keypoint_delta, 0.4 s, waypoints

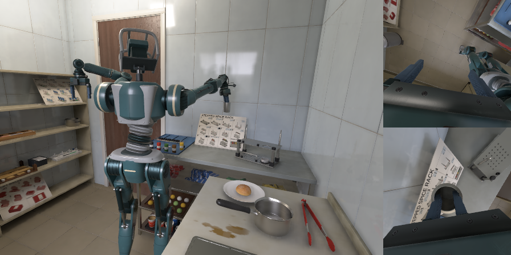R 301 134 1585, 25 97 6, 26 0 -96, 27. L -741 94 1288, 0 100 0, 99 0 -15, 110. Base. Camera 519, 1 22 98, 100 -3 0

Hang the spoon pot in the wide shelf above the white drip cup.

R531511452495499509503499495 L500500500 B500500500
